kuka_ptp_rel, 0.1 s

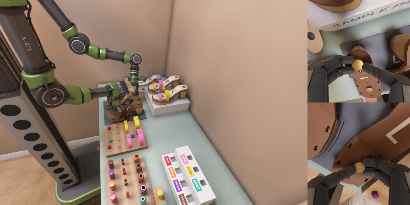R joints -18 -9 81 38 -86 68, 325 -71 839, 0 -1 -100, 54 -84 1, 13, tips 0 -14 125, 12 17 131, -12 16 131. L joints -17 18 58 37 -89 69, 503 26 893, 2 1 -100, -53 -84 -2, 15, tips 0 15 127, 12 -17 130, -12 -16 130. Torso joints 835. Base. Camera 188 -795 1539, 39 66 -64, 88 -47 5

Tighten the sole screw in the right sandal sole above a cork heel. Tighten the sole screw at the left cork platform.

R: PTP_REL {A1 -0.73, A2 -1.69, A3 1.39, A4 0.07, A5 7.75, A6 8.84}
R: GRIP(0.0)
L: PTP_REL {A1 -1.04, A2 2.75, A3 -4.54, A4 -4.99, A5 -3.32, A6 -9.58}
L: GRIP(0.0)
